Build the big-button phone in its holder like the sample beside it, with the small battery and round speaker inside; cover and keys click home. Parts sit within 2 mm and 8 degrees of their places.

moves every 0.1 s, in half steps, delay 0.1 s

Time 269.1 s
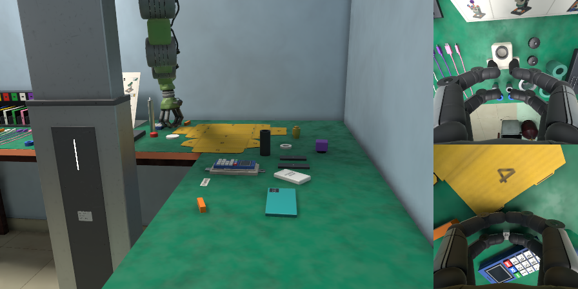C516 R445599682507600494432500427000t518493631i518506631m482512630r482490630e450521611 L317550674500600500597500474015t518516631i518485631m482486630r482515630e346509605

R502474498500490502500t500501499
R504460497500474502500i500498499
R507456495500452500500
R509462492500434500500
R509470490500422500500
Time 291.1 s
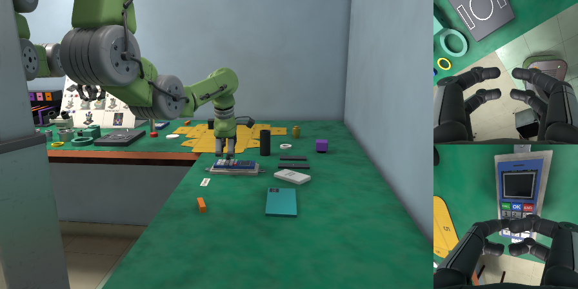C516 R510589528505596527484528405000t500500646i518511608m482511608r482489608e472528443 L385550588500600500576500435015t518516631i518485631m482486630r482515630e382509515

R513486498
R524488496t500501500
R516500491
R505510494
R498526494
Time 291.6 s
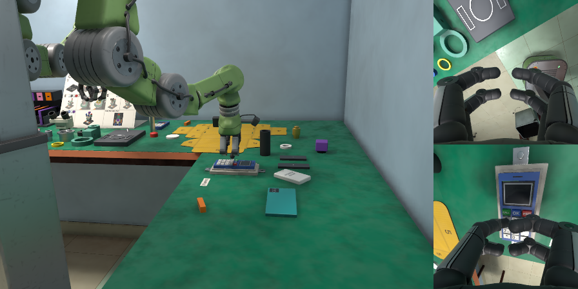C516 R513588528504597525484526405000t500500647i518511608m482511608r482489608e473527444 L385550589500600500576500435015t518516631i518485631m482486630r482515630e382509514

R495534493
R495538489
R495534489
R495512493
R498490494
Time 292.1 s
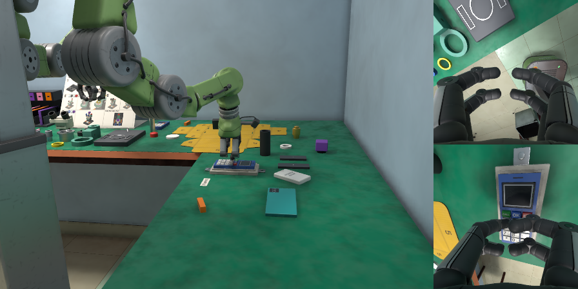C516 R513589528505596527484528405000t500500646i518511608m482511608r482489608e473528444 L385550588500600500576500435015t518516631i518485631m482486630r482515630e382509515

R496486483
R495488472
R493500473
R495512486
R497526492
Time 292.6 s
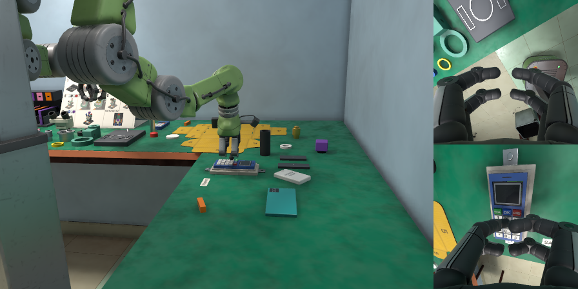C516 R512588524504597526484526405000t500500647i518511608m482511608r482489608e472527441 L385550588500600500576500435015t518516631i518485631m482486630r482515630e382509514

R498536494
R496538491
R495534489
R499512491
R500490493t500498502
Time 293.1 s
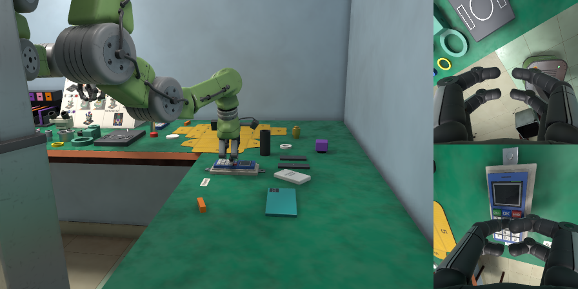C516 R512589524505596527484528405000t500501646i518511608m482511608r482489608e471528440 L385550588500600500576500435015t518516631i518485631m482486630r482515630e382509515

R497486482t501499501
R495488472t501500500
R493500473t500501499
R496510488
R498526494
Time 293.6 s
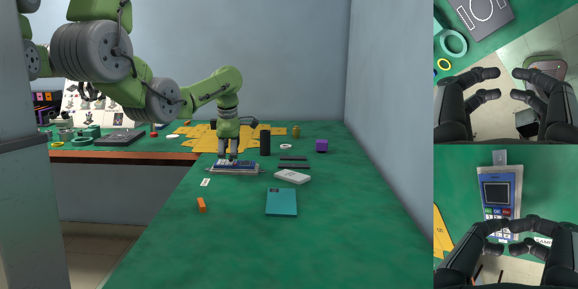C516 R512588519504597526484526405000t500500647i518511608m482511608r482489608e470528437 L385550588500600500576500435015t518516631i518485631m482486630r482515630e382509514

R498534494
R496538491
R496534491t500498502
R499510491
R502488496
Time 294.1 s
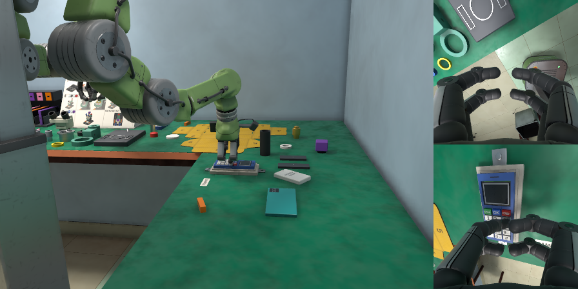C516 R512589519505596527484528405000t500501645i518511608m482511608r482489608e470529436 L385550588500600500576500435015t518516631i518485631m482486630r482515630e382509515

R513486498t500499502
R523488498
R515500494t500500499
R505512494t500501499
R498526494
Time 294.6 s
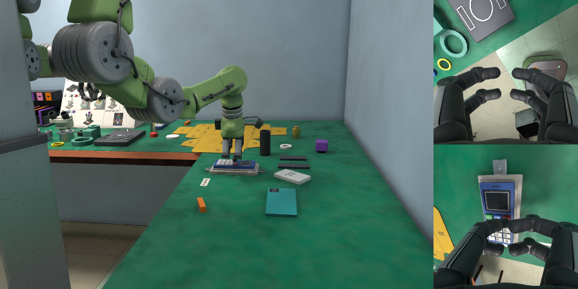C516 R515588519504597525484526405000t500500647i518511608m482511608r482489608e471528438 L385550589500600500576500435015t518516631i518485631m482486630r482515630e382509514

R497534492
R496538491
R495534489t501499501
R497512492t501498501
R500490500
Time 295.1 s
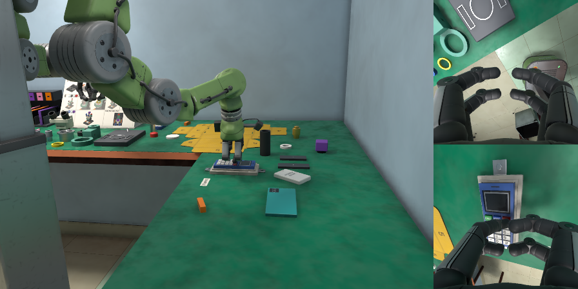C516 R515589519505596527484528405000t500500646i518511608m482511608r482489608e471529437 L385550588500600500576500435015t518516631i518485631m482486630r482515630e382509515

R504486517
R506488530t500501500
R502502520
R499510506
R497524495
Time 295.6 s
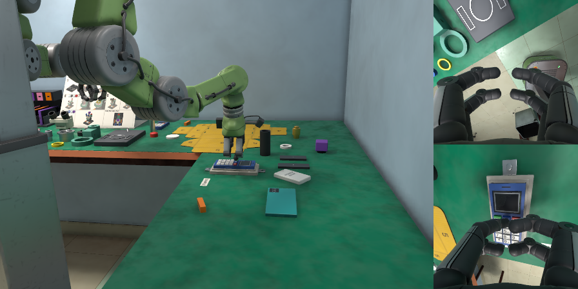C516 R516588523504597525484526405000t500500647i518511608m482511608r482489608e473528441 L385550589500600500576500435015t518516631i518485631m482486630r482515630e382509514

R496534491
R495538489
R494534487
R497512492
R499490496
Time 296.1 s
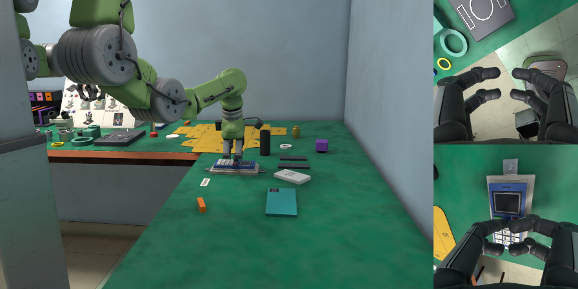C516 R516589523505596527484528405000t500499646i518511608m482511608r482489608e472529441 L385550588500600500576500435015t518516631i518485631m482486630r482515630e382509515

R500486500
R500486500
hold
hold
hold
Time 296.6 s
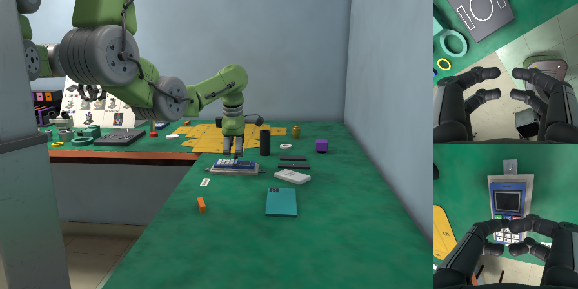C516 R516587523504597525484526405000t500500647i518511608m482511608r482489608e473528441 L385550589500600500576500435015t518516631i518485631m482486630r482515630e382509514

hold
R504502517
R506502530
R506504523
R502512506
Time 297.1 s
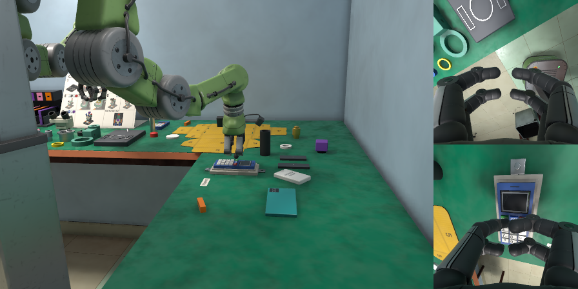C516 R517587527504597525484526405000t500500647i518511608m482511608r482489608e474528444 L386550589500600500576500435015t518516631i518485631m482486630r482515630e382509514

R497526495
R495534489
R494538487
R494534487
R495512493
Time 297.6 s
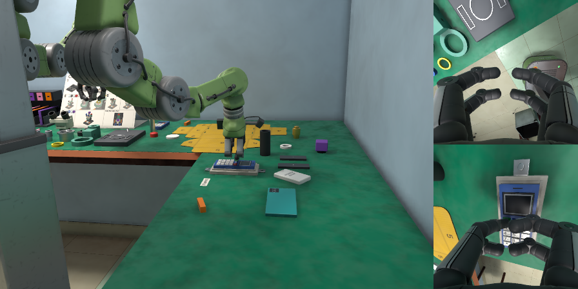C516 R517589527505596528484528405000t500500646i518511608m482511608r482489608e474528445 L385550588500600500576500435015t518516631i518485631m482486630r482515630e382509514

R495488496
R476474497
R458464495t500501500
R442464489
R437464490
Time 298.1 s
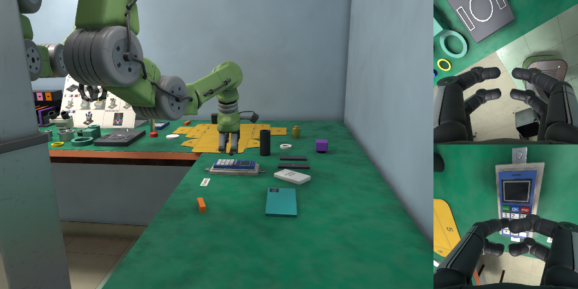C516 R511584527504597525484526405000t500500647i518511608m482511608r482489608e472528443 L386550589500600500576500435015t518516631i518485631m482486630r482515630e382509515

R448472492500500500500
R465480495
R483490497
R494496499
hold
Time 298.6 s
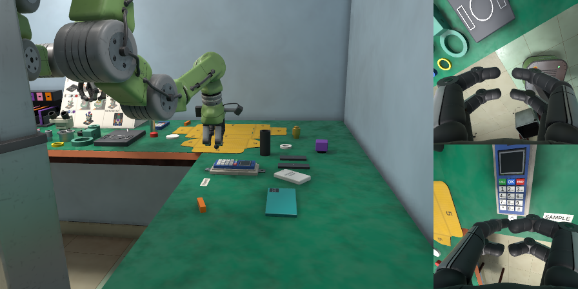C516 R501579526504597526484526405000t500500647i518511608m482511608r482489608e468527439 L385550589500600500576500435015t518516631i518485631m482486630r482515630e382509515

hold
hold
hold
R505492528
R510486561
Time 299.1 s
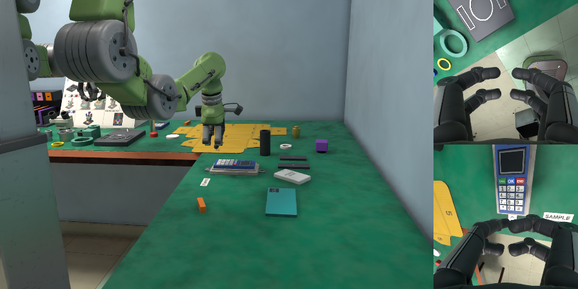C516 R501578526504597525484526405000t500500647i518511608m482511608r482489608e468527439 L385550589500600500576500435015t518516631i518485631m482486630r482515630e382509514

R514480580
R515480582
R512482567
R509486548
R503490522
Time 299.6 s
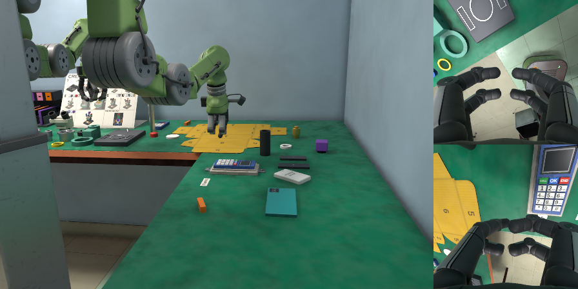C516 R504574546504597525484525405000t500500647i518511608m482511608r482489608e474522457 L386550589500600500576500435015t518516631i518485631m482486630r482515630e382509514

hold
hold
R501500497
R502502496
R502512479
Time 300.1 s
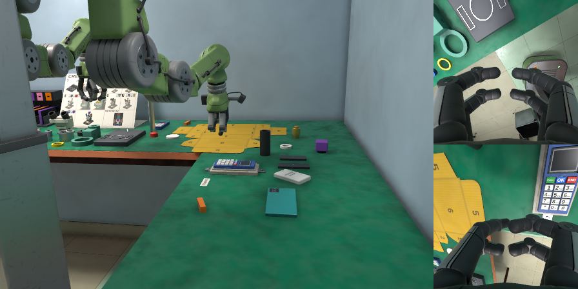C516 R504573548504597525484526405000t500500647i518511608m482511608r482489608e475521460 L385550589500600500576500435015t518516631i518485631m482486630r482515630e382509514

R502524457
R502534436
R504540424
R505542426
R506536438
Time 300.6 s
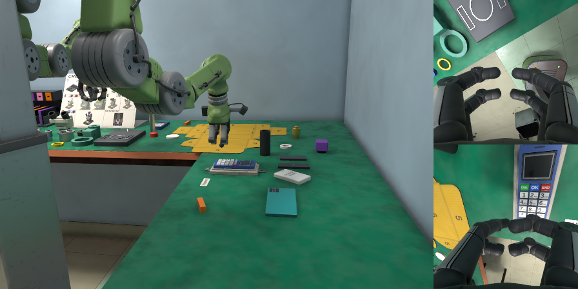C516 R505582534504597526484526405000t500500647i518511608m482511608r482489608e472526449 L385550589500600500576500435015t518516631i518485631m482486630r482515630e382509514

R503526452
R502520464
R502516482
R499520491
R498528494
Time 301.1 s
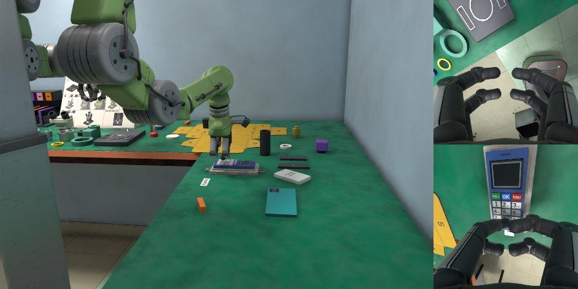C516 R506588525504597526484526405000t500500647i518511608m482511608r482489608e469530439 L385550589500600500576500435015t518516631i518485631m482486630r482515630e382509514

R496540491
R494544487
R494540487
R497514492t500498502
R496486498t500498502
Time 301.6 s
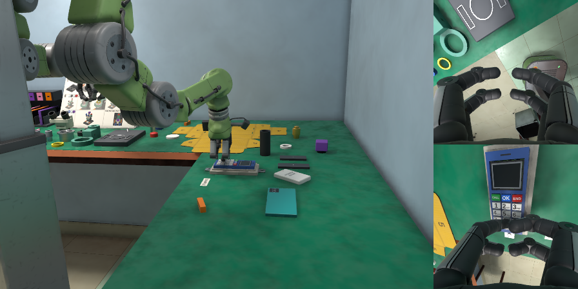C516 R506589525506596528484528405000t500501646i518511608m482511608r482489608e469531439 L385550588500600500576500435015t518516631i518485631m482486630r482515630e382509515

R487466502
R477448506
R473452499t500501499
R477464499
R487480499
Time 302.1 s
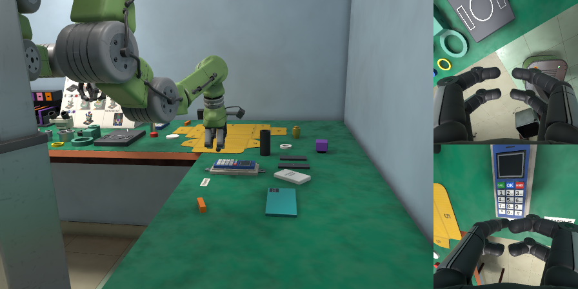C516 R501580525504597526484526405000t500500647i518511608m482511608r482489608e468528439 L385550589500600500576500435015t518516631i518485631m482486630r482515630e382509514

hold
hold
hold
R505492528
R509484559
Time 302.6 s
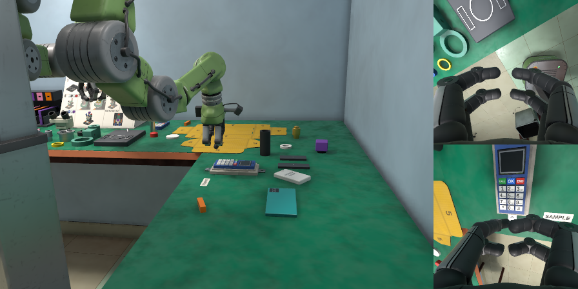C516 R501579526504597525484526405000t500500647i518511608m482511608r482489608e468528439 L386550589500600500576500435015t518516631i518485631m482486630r482515630e382509515

R514480580
R516480583
R515482570
R509486548
R503490522
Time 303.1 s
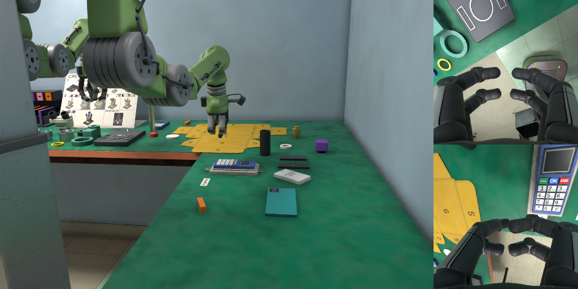C516 R504574546504597525484525405000t500500647i518511608m482511608r482489608e474523457 L386550589500600500576500435015t518516631i518485631m482486630r482515630e382509514

R501494504
hold
hold
R524494478498508501500e507492493 Le501502502
R551486458496516501500
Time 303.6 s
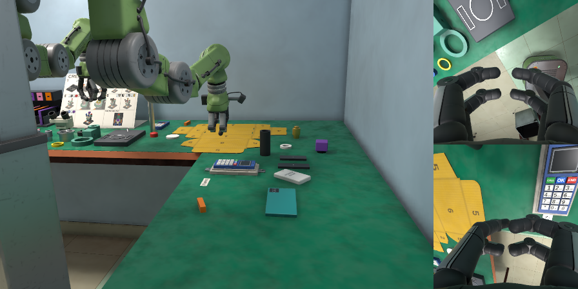C516 R505573547504597525484526405000t500500647i518511608m482511608r482489608e475522460 L385550589500600500576500435015t518516631i518485631m482486630r482515630e382509514

R574478434494522502500
R585474419492526503500
R588470410492528503500
R586470406490528502500
R582470404491530504500
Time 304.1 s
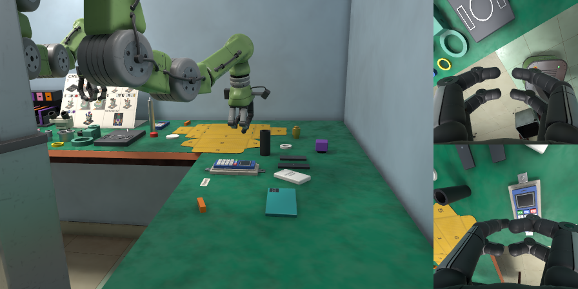C516 R525567528507598519463520409000t500500647i518511608m482511608r482489608e480520453 L385550589500600500576500435015t518516631i518485631m482486630r482515630e382509514

R581470403491530504500
R578472398489530505500
R572470394489530505500
R567470390492530506500
R563470391492528506500
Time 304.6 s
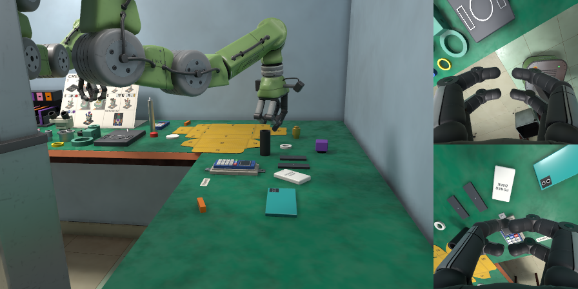C516 R545560502506599509439511422000t500500647i518511608m482511608r482489608e486515446 L386550589500600500576500435015t518516631i518485631m482486630r482515630e382509514

R560472386490528507500
R555472386490528507500
R546474398492526506500
R536476412493522505500
R526482429495518503500e519490485
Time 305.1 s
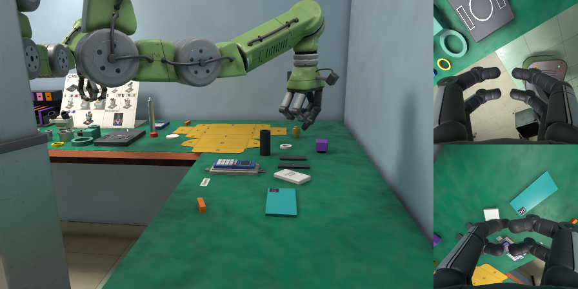C516 R560553474502600502421503439000t500500647i518511608m482511608r482489608e491510439 L386550589500600500576500435015t518516631i518485631m482486630r482515630e382509514

R518488449497512502500e515500490
R508494473498506501500e509502496
Re506500501
hold
hold
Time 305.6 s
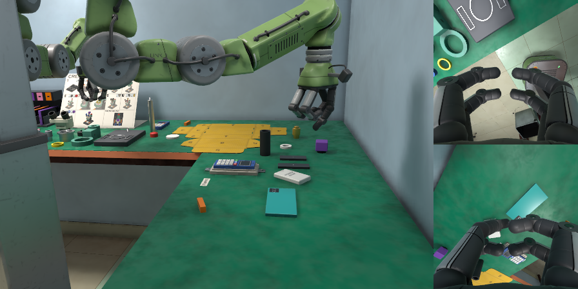C516 R563551465500600501417500445000t500500647i518511608m482511608r482489608e494509437 L386550589500600500576500435015t518516631i518485631m482486630r482515630e382509515

R499498498
hold
R498498497
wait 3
Rt501496502i500501504m500501504r500499504
Rt505478507i500509522m500509522r500490521
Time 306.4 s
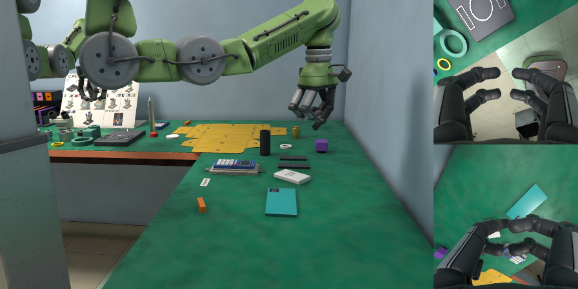C516 R563550465500600500417500445000t500500647i518511608m482511608r482489608e494509437 L386550589500600500576500435015t518516631i518485631m482486630r482515630e382509515

Rt509456507i500533537m500533537r500467537
Rt513442500i500549532m500549532r500450532
Rt512449493i500551515m500551515r500449515
Ri500533502m500533502r500467502
Rt505487496
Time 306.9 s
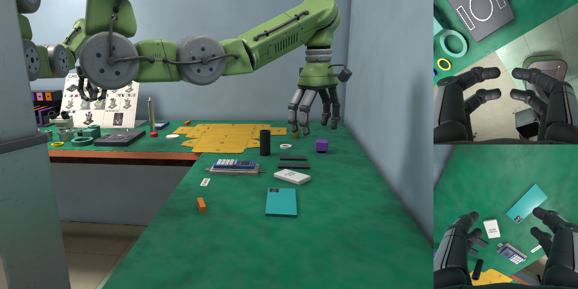C516 R563550465500600500417500445103t513439651i518559648m482559648r482441648e494509437 L386550589500600500576500435015t518516631i518485631m482486630r482515630e382509515

hold
hold
hold
hold
hold
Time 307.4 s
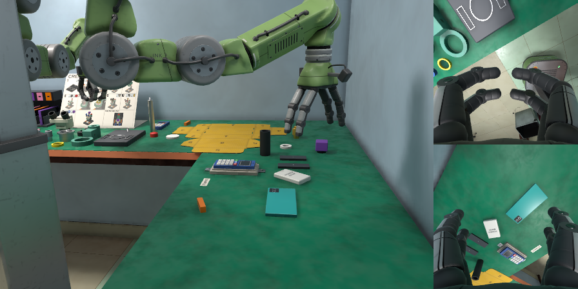C516 R563550465500600500417500445126t518426647i518574646m482574646r482426647e494509437 L386550589500600500576500435015t518516631i518485631m482486630r482515630e382509515

hold
hold
hold
hold
hold
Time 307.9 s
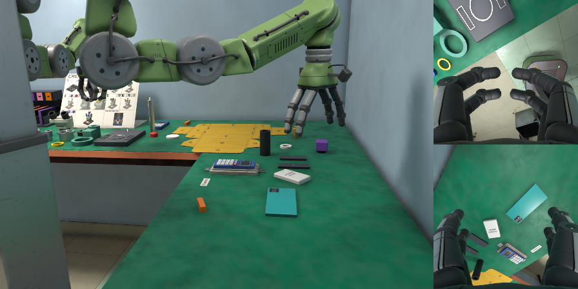C516 R563550465500600500417500445126t518426647i518574646m482574646r482426647e494509437 L386550589500600500576500435015t518516631i518485631m482486630r482515630e382509515

done
